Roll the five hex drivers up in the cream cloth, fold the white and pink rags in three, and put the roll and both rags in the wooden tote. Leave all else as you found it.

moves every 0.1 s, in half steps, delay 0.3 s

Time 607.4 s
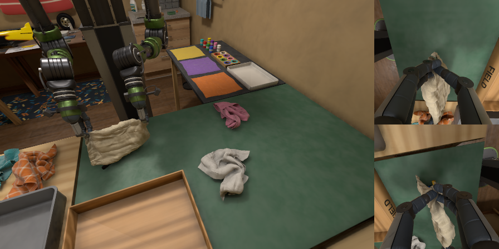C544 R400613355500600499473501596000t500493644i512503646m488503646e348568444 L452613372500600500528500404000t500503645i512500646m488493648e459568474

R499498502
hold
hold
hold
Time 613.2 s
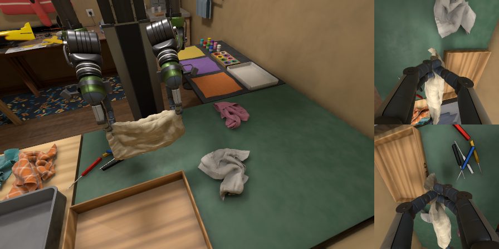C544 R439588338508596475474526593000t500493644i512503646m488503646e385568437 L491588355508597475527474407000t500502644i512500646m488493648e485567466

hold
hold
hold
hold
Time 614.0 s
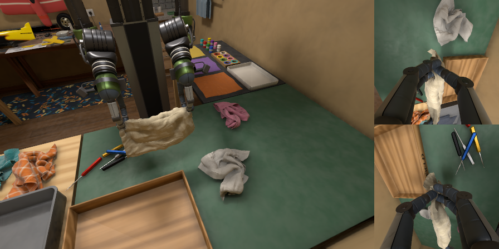C544 R446588341508596475474526593000t500493644i512503646m488503646e393568440 L498588358508597476527474407000t500502644i512500646m488493648e493567469

R505506504 L504506506500498500500
R516516510502498501500 L516516510502496501500
R529528514 L530530517501492503500
R538538518504496501500 L541540521503490503500
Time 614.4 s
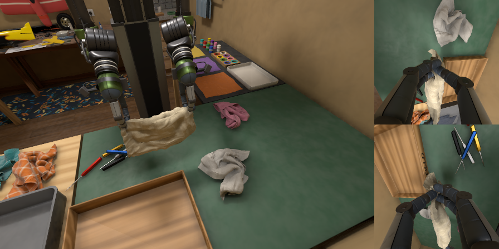C544 R447588341508596475474526593000t500493644i512503646m488503646e394568440 L499588358508597476527474407000t500502644i512500646m488493648e493567469

R544544520504496501500 L546546525502488505500
R546548520504496501500 L548546525503488503500
R545548522504496501500 L548548525503488503500
R543550522504494501500 L546550525503488503500
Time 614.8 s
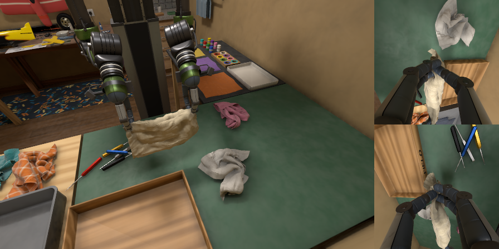C544 R450592343508597476473525593000t500493644i512503646m488503646e394568440 L502592360508597477531476408000t500502644i512500646m488493648e494568472

R534552523506496502500 L540552525503490503500
R525558526506496502500 L529556527503492503500
R512564527506498502500 L513564528504496501500
R500568530506498502500 L500568530506498502500
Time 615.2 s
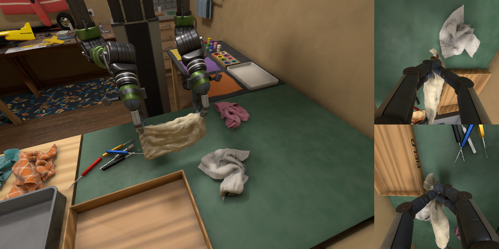C544 R458600346507597478471523593000t500493644i512503646m488503646e395568440 L511600364507598479537478410000t500502644i512500646m488493648e494568475

R492568533 L492568533
R487566536504500501500 L489566537506500502500
R485562542504500501500 L485562542
R484558545504500501500 L484556545504500501500
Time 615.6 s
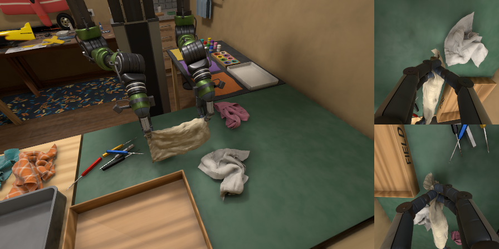C544 R461611350506598482469519593000t500493644i512503646m488503646e395568441 L514611368506598482541481411000t500502644i512500646m488493648e494568479

R485554548504500499500 L483554549504500501500
R483552549504500499500 L483552549504500501500
R483548549504500501500 L483550549504500501500
R483546549506500502500 L483548549504500501500
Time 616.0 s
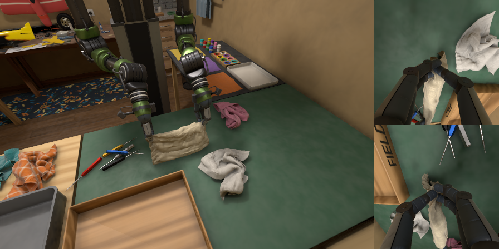C544 R459621356505599484468517593000t500493644i512503646m488503646e391568445 L512621374505599485541484410000t500502644i512500646m488493648e494568485

R485544550506500502500 L483542549506500502500
R483540549506500502500 L485540550506500502500
R483538549506500502500 L483536549506500502500
R483536549506500502500 L483536549506500502500
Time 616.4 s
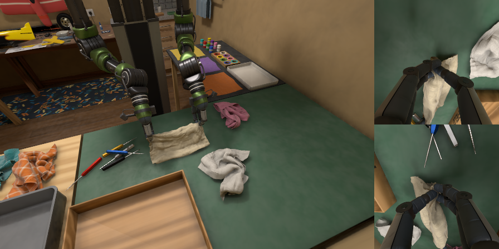C544 R456630364505599487468514594000t500493644i512503646m488503646e387568449 L509630382504599487541486410000t500502644i512500646m488493648e493568491

R484532545506500502500 L483532547506500502500
R485528543506500502500 L487530544506500502500
R486524540506500502500 L488524540506500502500
R489520537506500502500 L488520534506500502500
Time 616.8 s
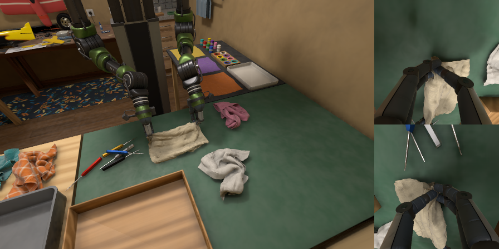C544 R453637372504599490468511594000t500493644i512503646m488503646e384568452 L507636390503599490541489410000t500502644i512500646m488493648e493567496

R489516530506500502500 L489514530506500502500
R491512525 L492510523
L495506515
hold
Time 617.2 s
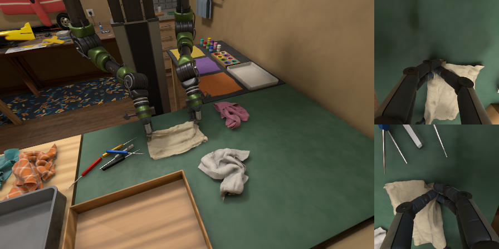C544 R451641378502600493468507595000t500493644i512503646m488503646e381568454 L505641397502600493541493409000t500502645i512500646m488493648e493567500

L499500504
hold
hold
Rt500522488i500482490m500483491 Lt500478486i500515490m500523487
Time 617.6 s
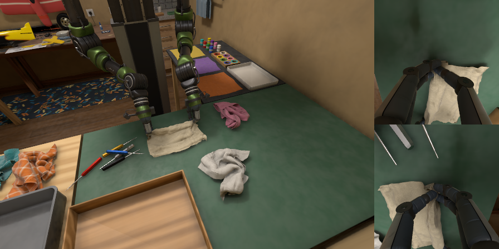C544 R450643381502600495468506595000t500493644i512503646m488503646e380567455 L504642399502600495541495409000t500502645i512500646m488493648e494566502

Rt500509495i500495496m500496496 Lt500493494i500502496m500510493
Rt500493500i500510499m500510500 Lt500510500i500487500m500494498
Rt500488501i500515500m500515501 Lt500517501i500482501m500489499
Rt500485502i500516500m500516501 Lt500519503m500487500
Rt500491502i500510501m500509501 Lt500512501m500491500
Rt500497501i500504501 Lt500504500m500496500
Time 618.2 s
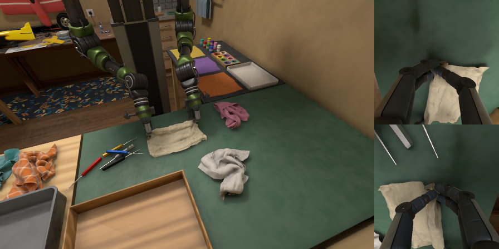C544 R450643381502600495468506595000t500491643i512507645m488507645e380567455 L504642399502600495541495409000t500506643i512495645m488491646e494566502

Lt500499500
Rm500499500
Lm500501500
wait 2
R500492500502500501500 L500492500502498501500
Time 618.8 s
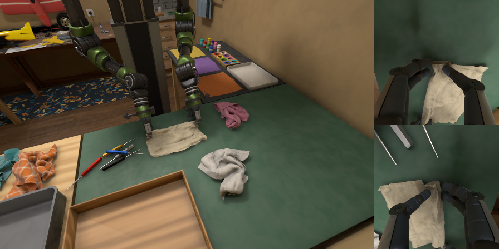C544 R450643381502600495468506595022t500480646i512519647m488519646e380567455 L504642399502600495541495409021t500520645i512481647m488481646e494566502

R501484498504500501500 L501486496
R500474494506500502500 L505476493506496502500
R502468488508500503500 L508470490508496503500
R508468471508500503500 L513468475508494503500
R515474450508500503500 L520474454508496503500
R523486423508500503500 L530484428508496503500
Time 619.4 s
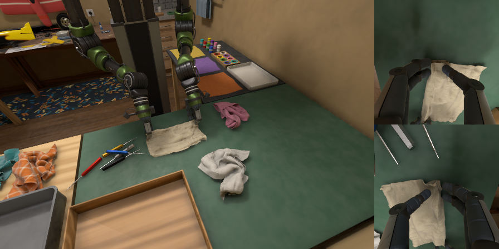C544 R450641381501600496468504595021t500480646i512519647m488518646e380567455 L504641399501600496542496410021t500519645i512481647m488482646e493566501

R532494403506500502500 L534494408
R534502397506500502500 L535502406506500502500
R531506407 L532506414
R523510428504500501500 L525510435504500501500
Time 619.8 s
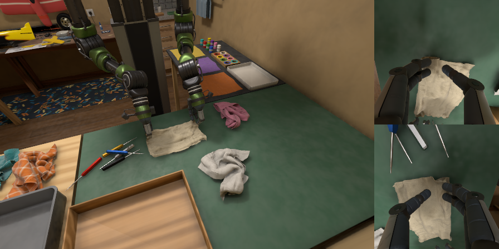C544 R452636374500600501468499595021t500480646i512519647m488518646e386568450 L507636393500600501545501411021t500519645i512481647m488482646e493568493

R516512448 L517512453
R512512466502500501500 L511512468502500501500
R509510475 L508510477
L505506487
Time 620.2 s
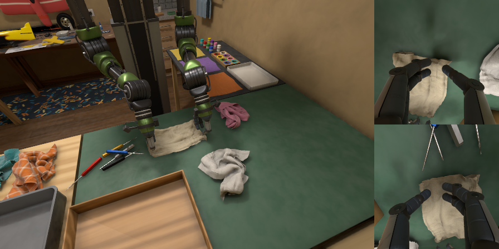C544 R458638358499600504468496595021t500480646i512519647m488518646e397568438 L512638378498600504545504411021t500519645i512481647m488482646e495568477

hold
hold
hold
hold
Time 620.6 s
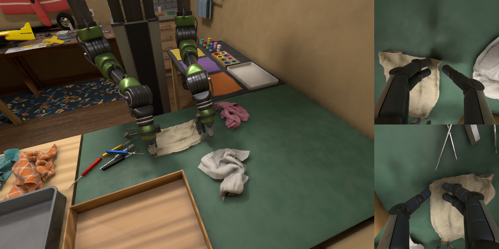C544 R459639353498600505468495595021t500480646i512519647m488518646e401566433 L514640373498600505545505411021t500519645i512481647m488482646e496567471

R498506499 L497506503
R497514497 L495512502
R498520495 L493520502
R498520495 L493522502
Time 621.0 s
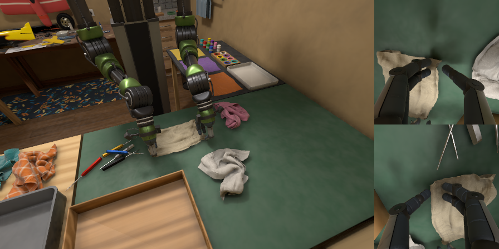C544 R459640353498600505468495595021t500480646i512519647m488518646e401566433 L514640373498600505545505411021t500519645i512481647m488482646e496567470

R497518497 L493520502
R498514499 L495516502
R499510502 L497510501
R499506502 L499506502
